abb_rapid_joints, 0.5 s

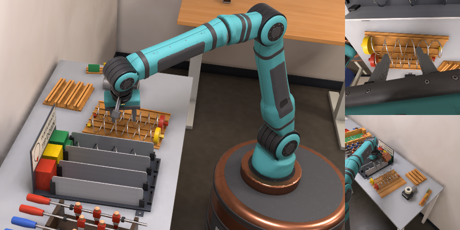R joints -49 16 86 -14 92 117, 562 498 924, 3 -32 -95, 92 37 -9, 56. Base. Camera 51 1907 2013, 20 -79 -58, -95 -30 9
MoveAbsJ [-49.1,15.6,85.5,-13.7,91.7,117.4], vmax, fine, tool0;
g_MoveTo 56.3;
Set_base [0.0,0.0,0.0];

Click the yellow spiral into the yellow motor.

MoveAbsJ [-50.2,14.8,89.1,-18.0,95.2,121.3], vmax, fine, tool0;
